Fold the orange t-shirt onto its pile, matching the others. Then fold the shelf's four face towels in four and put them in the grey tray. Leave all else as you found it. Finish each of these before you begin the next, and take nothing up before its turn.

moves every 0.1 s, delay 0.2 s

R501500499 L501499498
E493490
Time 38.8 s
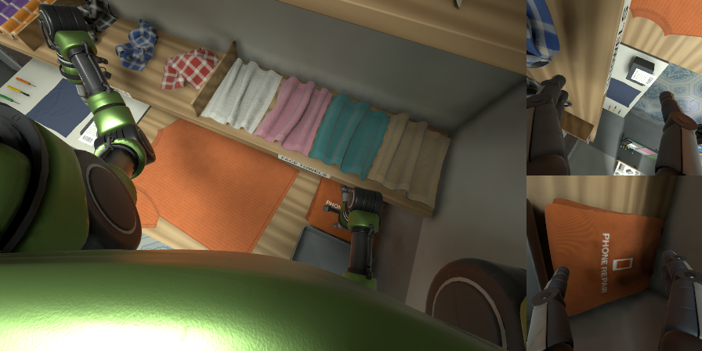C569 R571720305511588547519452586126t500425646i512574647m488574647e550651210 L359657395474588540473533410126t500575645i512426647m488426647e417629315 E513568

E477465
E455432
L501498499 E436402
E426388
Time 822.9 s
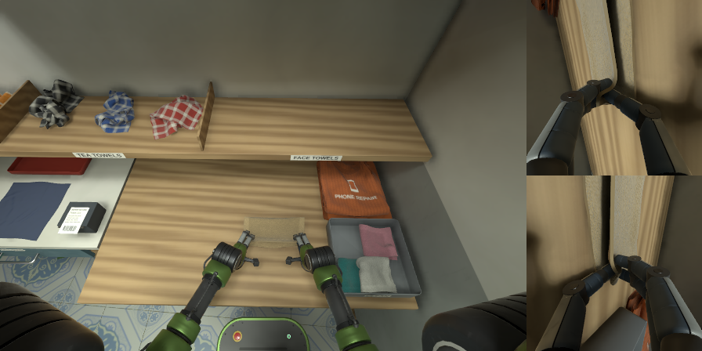C555 R533735336482561577487421559000t500496646i512508647m488511647e556656224 L483735337532560573475580445000t500494641i512489649m488481643e437657232 E500554

hold
Rt500530479i500476487m500473486 L500499499t500481485i500533482
R500499498500499499500t500513491i500489494m500487493 L500498498t500498496i500518490m500504501
R500498498t500491498i500505499m500503498 L500497498t500519503i500498496m500500503
R499497497t500483500i500511500m500509499 L500496497t500524504i500491497m500499503
R500496497t500482500i500513500m500510500 L500496497t500529506i500488498m500498503
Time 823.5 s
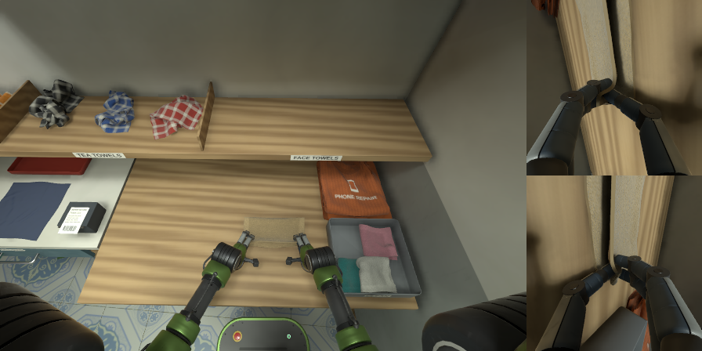C555 R533735336482561577486421559000t500495645i512508646m488511647e556656224 L483735337532560573476580445000t500496640i512490649m488482644e436657232 E500554

R500496496t500487501m500509501 L500496496t500521503i500490499m500499501
R500496496t500496500i500504500m500503500 L500496495t500507501i500496500
R500496494 L500497494t500499501
R499496492i500499500m500499500 L500497492t500497500i500501501
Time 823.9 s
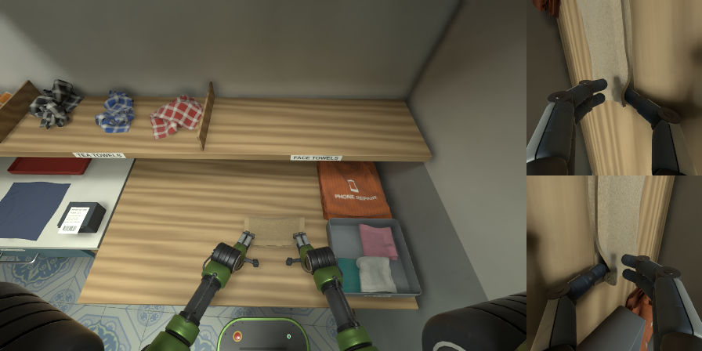C555 R533734335482561577486421559026t500478645i512520646m488520646e556656223 L483733336532560573476580445027t500524645i512480646m488480647e436657231 E500554

R499496489 L500496490
R499496486 L500496487
R500496484 L500496484
R500497481 L500497481
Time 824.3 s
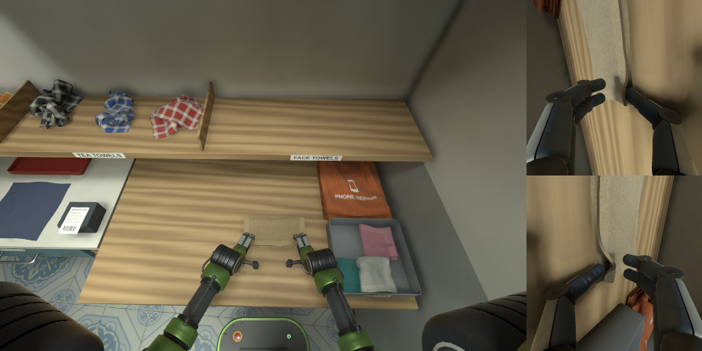C555 R533732333482561577486421559025t500478645i512520646m488520646e557655220 L483732334532560573476580445024t500521645i512480647m488480647e435656228 E500554

R500496481 L500496480
R500497479 L500496479
R500496480 L500496479
R500497484 L500497485
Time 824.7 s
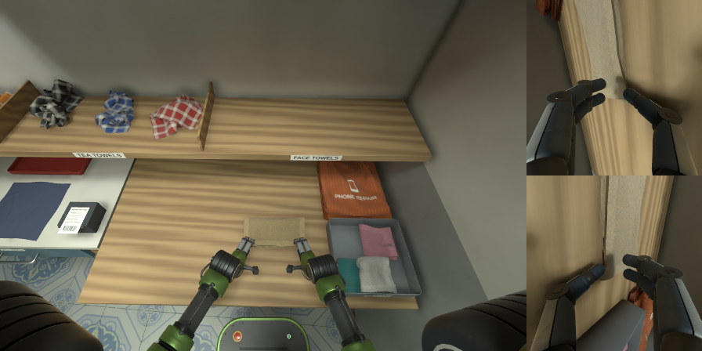C555 R533732327482561577486421559025t500478645i512520646m488520646e559653215 L483732328532561573475580445024t500521645i512480647m488480647e431655224 E500554

L500498491
hold
hold
hold
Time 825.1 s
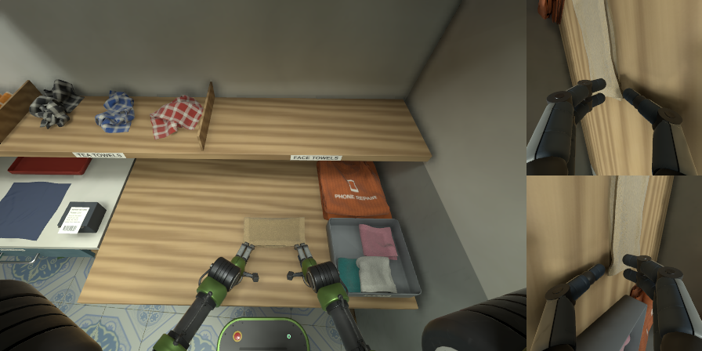C555 R533731323482561577486421559025t500478645i512520646m488520646e561652212 L483730324532560573476580445024t500521645i512480647m488480647e429654222 E500554

R500497500500499500500t500495500i500506500m500506500 L499498501498502500500t500504500i500496500m500496500
R501494499499498500500t500487500i500514500m500514500 L498495502497505501500t500512500i500487500m500487500
R503489498499496500500t500479500i500522500m500522500 L497491505495509503500t500519500i500481500m500481500
R505485498498494500500t500478500i500523500m500523500 L496488507493512504500
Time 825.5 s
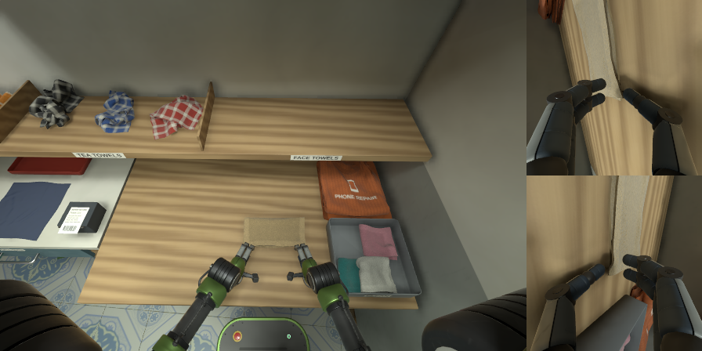C555 R533730323482561577485421559029t500476645i512522646m488522646e560652212 L483730324532561572475579444028t500523645i512479647m488478647e430654222 E500554

R508481498497492499500 L495485510491515505500
R511479498496490499500 L495484512490518506500
R514477498495488498500t500497500 L496486514489520508500
R516477499495487498500 L498489515489521509500
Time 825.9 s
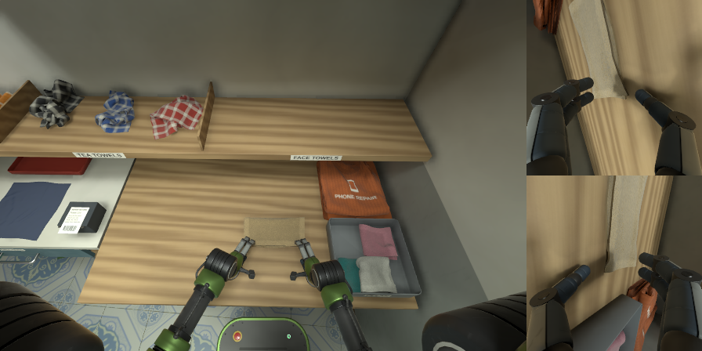C555 R534727322478562575482422560073t500455645i512544646m488544647e559652211 L482727326538567564466575443060t500540645i512462647m488462647e433655224 E500554

R519477501495485497500 L499493516490521511500i500499500
R522477502494483496500 L500494517491521511500
R525477503494481495500 L500495517491521512500
R528477504494481495500 L501496518491521512500
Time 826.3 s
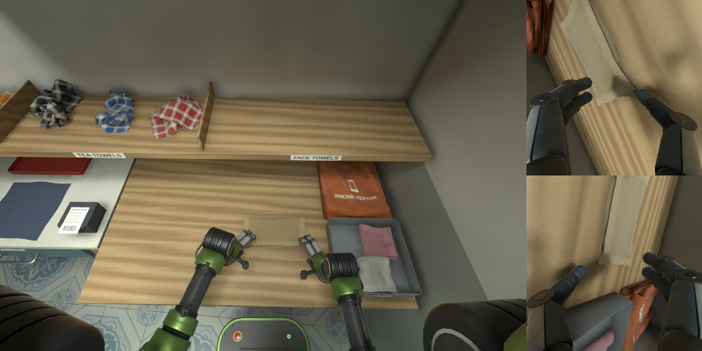C555 R538719322469567568472426561079t500452645i512547646m488547646e553652210 L481724330543577547447564445063t500541645i512461647m488461647e438657233 E500554

R531479504494481495500 L501496518492521513500
R533480504494481495500 L501497517492521512500
R533482504494480495500 L501497516492521512500
R533484504494480495500 L501498515492521512500
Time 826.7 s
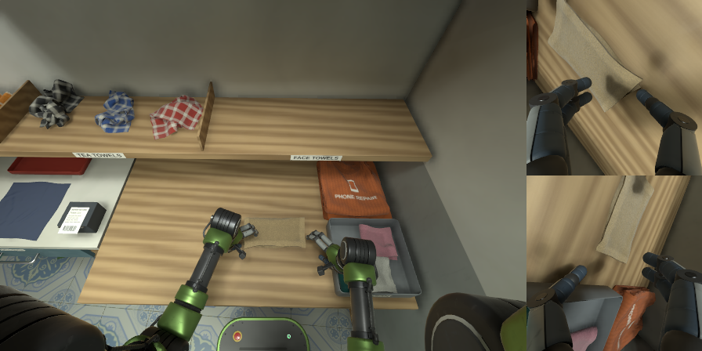C555 R548712323459574554454432557079t500452645i512547646m488547646e547655219 L481723336541587527425549456063t500541645i512461647m488461647e444658249 E500554

R533487505494479494500 L502498514494519512500
R533489505495478493500 L502500512495516512500
R532491505496477493500 L502502511497514511500
R532492506497476493500 L503504510498513510500
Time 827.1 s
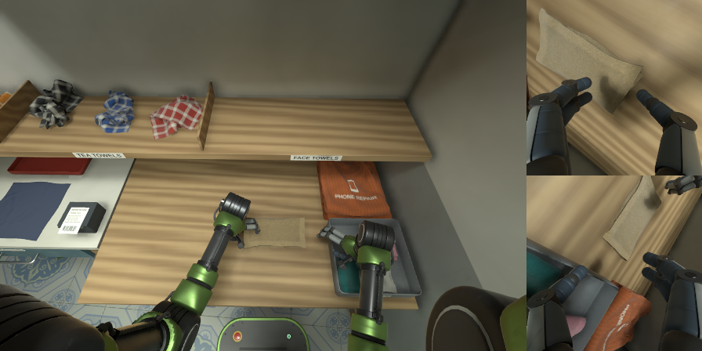C555 R559707324453579539438439549079t500452645i512547646m488547646e548657230 L481723340533594511411535471063t500541645i512461647m488461647e448656260 E500554

R533492507498475493500 L503506509499512510500
R533493508498475492500 L504507509499512510500
R534494508497475492500 L504509508499511510500
R533495509497476492500 L504511508499511510500
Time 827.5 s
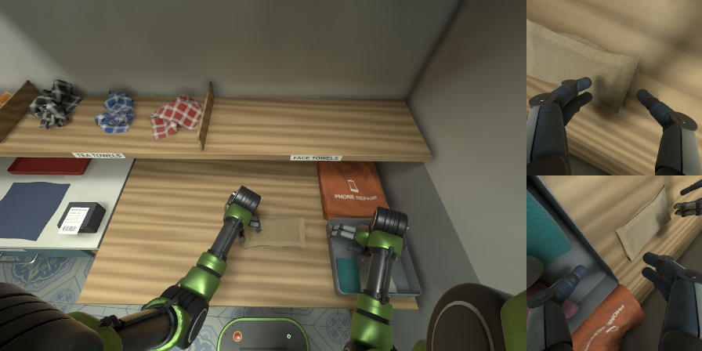C555 R567705326450583525424445535079t500452645i512547646m488547646e550658238 L482724343524597505405525482063t500541645i512461647m488461647e451655265 E500554

R531496508498478493500 L504511507499510509500
R527497507498481494500 L503510505499509508500
R521498505499485495500 L502508503499507506500
R515498504499489496500 L501506502500506504500
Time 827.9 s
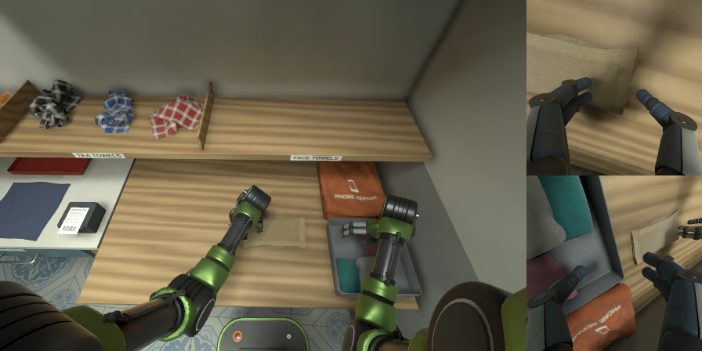C555 R579704328453588508413453512079t500452645i512547646m488547646e555658249 L483728346513599501401513495063t500541645i512461647m488461647e456653271 E500554

R509498502 L500504501
L500502500500502501500
hold
R499499499500499500500
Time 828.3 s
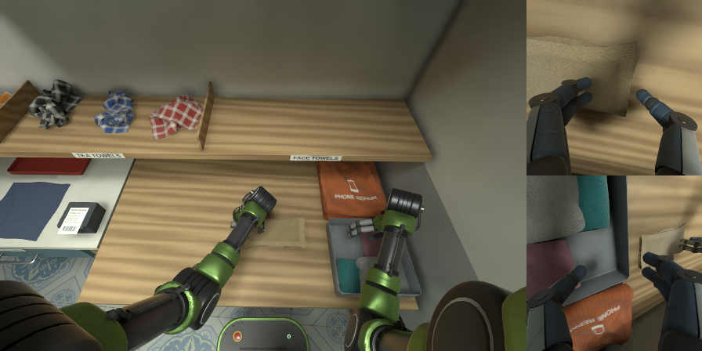C555 R584703330456590501410456502079t500452645i512547646m488547646e556657252 L483730347508600500400508501063t500541645i512461647m488461647e457652272 E500554

hold
hold
L499501499
L499502499
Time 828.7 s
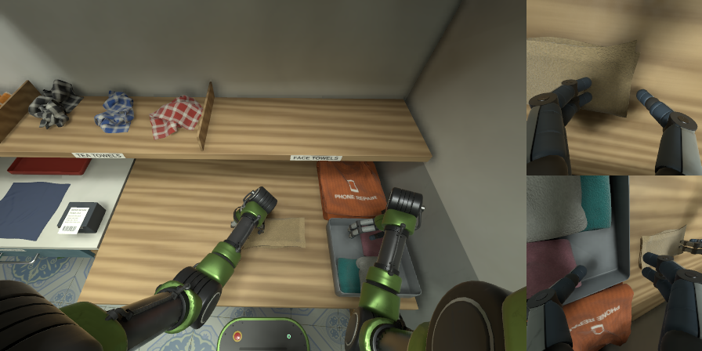C555 R585703330456590501410456501079t500452645i512547646m488547646e556657252 L484730347508600499400508501063t500541645i512461647m488461647e457652273 E500554

L499505499
L499507499
L498509499
L498510499
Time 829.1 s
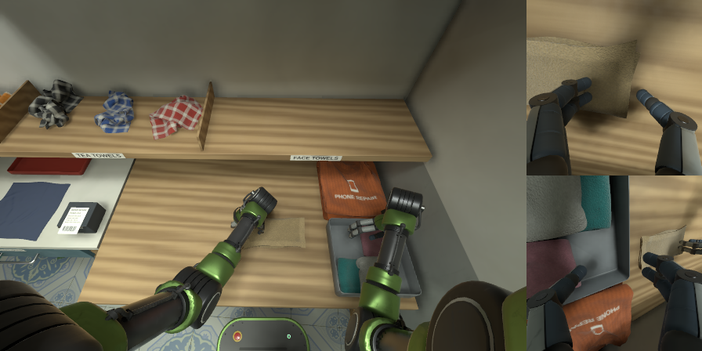C555 R585703330456590501410456501079t500452645i512547646m488547646e556657252 L484731347508600499400508501063t500541645i512461647m488461647e457652273 E500554

L499510499
L499510499
L499508499501500500500
L499506499
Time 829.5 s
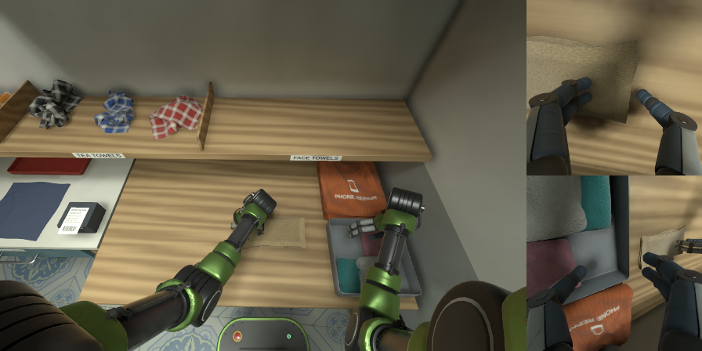C555 R585703330456590501410456501079t500452645i512547646m488547646e556657252 L483735347508600499400508501063t500541645i512461647m488461647e458651274 E500554

hold
hold
hold
hold
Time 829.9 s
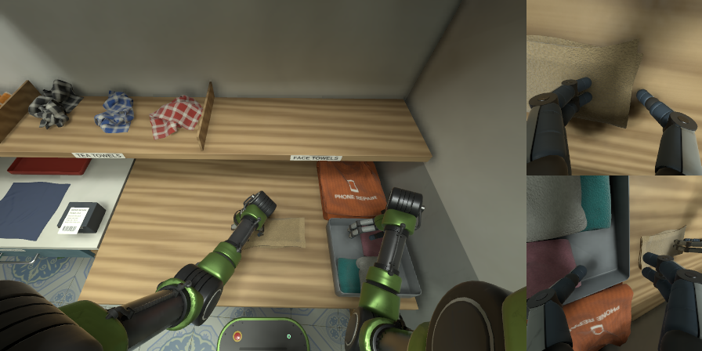C555 R585703330456590501410456501079t500452645i512547646m488547646e556657252 L483737347508600500400508501063t500541645i512461647m488461647e458651274 E500554

hold
L499500498
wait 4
L499500499
L499501499
L499502499
hold
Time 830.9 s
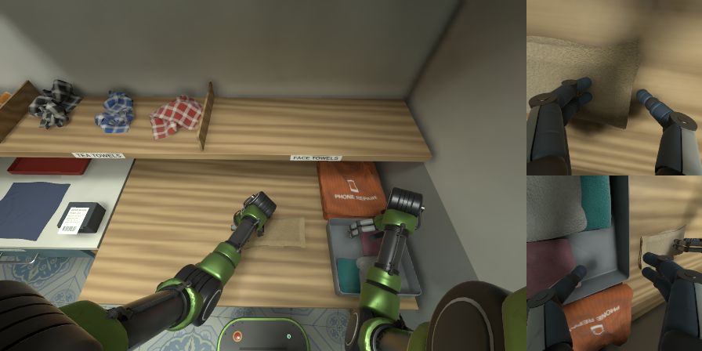C555 R585703330456590501410456501079t500452645i512547646m488547646e556657252 L483737346508600500400508501063t500541645i512460647m488461647e458651274 E500554

hold
L499501499
L499502499m500499500
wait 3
L501502499t500495500i500505500m500505500
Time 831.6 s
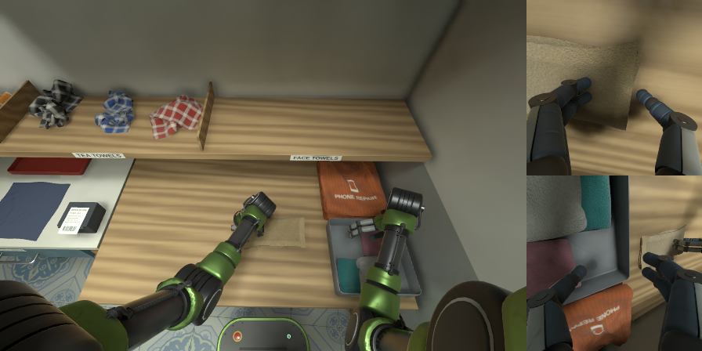C555 R585703330456590501410456501079t500452645i512547646m488547646e556657252 L483738347508600500400508501063t500541645i512460647m488460646e458651275 E500554

L503502499
L505502499500500499500i500505500m500505500
L505501498t500495500i500505500m500505500
L504501498500500498500t500495500i500505500m500505500
L504501499i500505500m500505500
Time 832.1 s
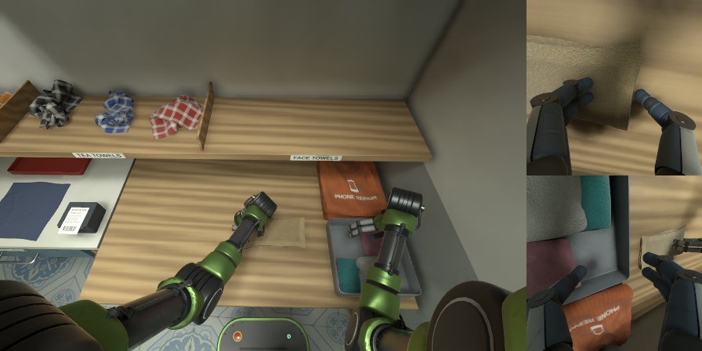C555 R585703330456590501410456501079t500452645i512547646m488547646e556657252 L484738347508600500400508501057t500538645i512463647m488464646e459651275 E500554

L504502499500500498500t500495500i500505500m500505500
L504502499500500498500i500505500m500505500
L505502498500500497500t500495500i500505500m500505500
L505501498i500505500m500505500
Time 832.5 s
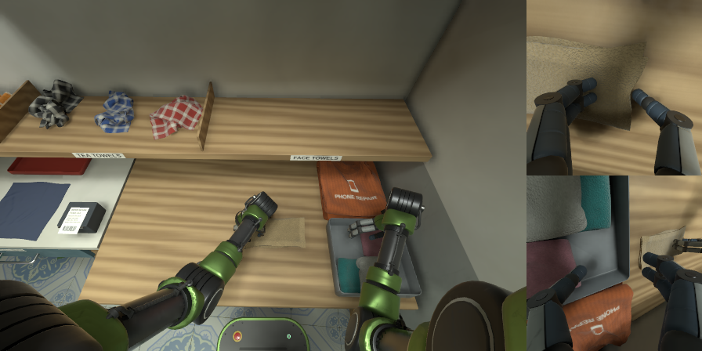C555 R585703330456590501410456501079t500452645i512547646m488547646e556657252 L485737347509600500400509501047t500534645i512469647m488469646e459651275 E500554

L504502499500500497500t500496500i500505500m500505500
L504502499500500497500t500495500i500505500m500505500
L504502499500500496500i500505500m500504500
L504501498500500495500i500505500m500505500
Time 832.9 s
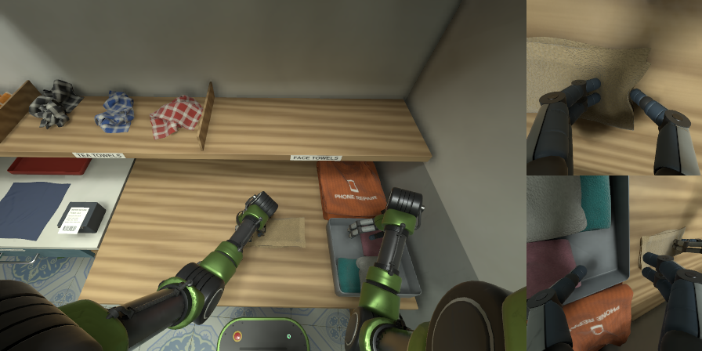C555 R585703330456590501410456501079t500452645i512547646m488547646e556657252 L487737347512599500401512501040t500531645i512474647m488474646e459651275 E500554

L504501498500500495500t500496500i500505500m500504500
L504502498500500494500t500496500i500505500m500504500
L504502499500500494500t500496500i500505500m500504500
L504502499500500493500t500496500i500505500m500504500
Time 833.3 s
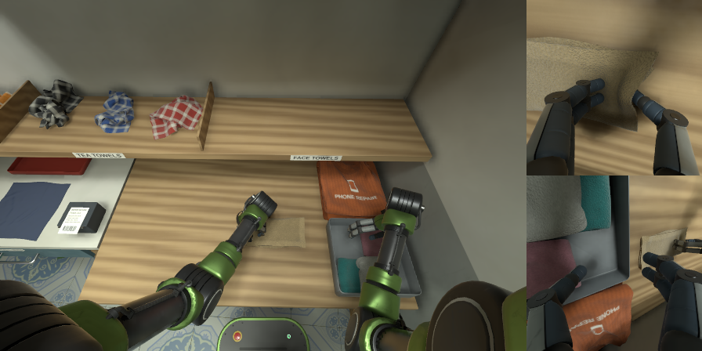C555 R585703330456590501410456501079t500452645i512547646m488547646e556657252 L488737347516599500401516501030t500527645i512480647m488480646e458651274 E500554

L503501499500500493500i500505500m500504500
L502501499500500494500t500496500i500505500m500504500
Li500505500m500504501
L501502498t500497501i500505500m500504500
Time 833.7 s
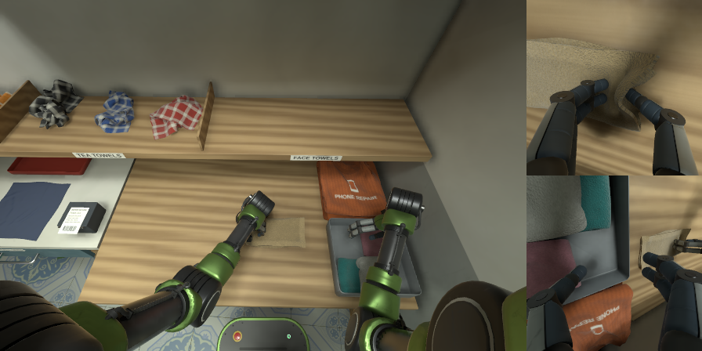C555 R585703330456590501410456501079t500452645i512547646m488547646e556657252 L489737347522598500402522501022t500524645i512485647m488484646e457652273 E500554

Lt500497501i500506500m500505500
L501502498t500496500i500506499m500506499
Lt500495500i500507499m500506499
Lt500494500i500507499m500506500
